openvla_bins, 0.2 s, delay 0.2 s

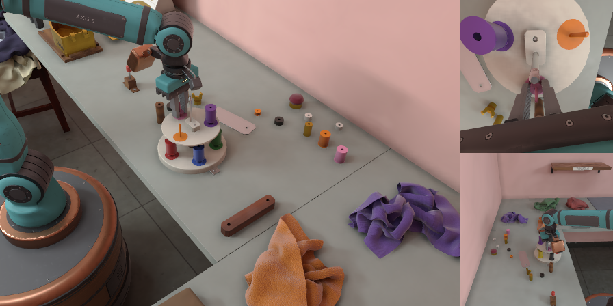R -135 -114 1152, -3 73 69, -64 51 -57, 20. Base. Camera 817, 3 -73 -69

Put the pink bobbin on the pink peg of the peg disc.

128 127 128 129 129 127 96 128 128 128
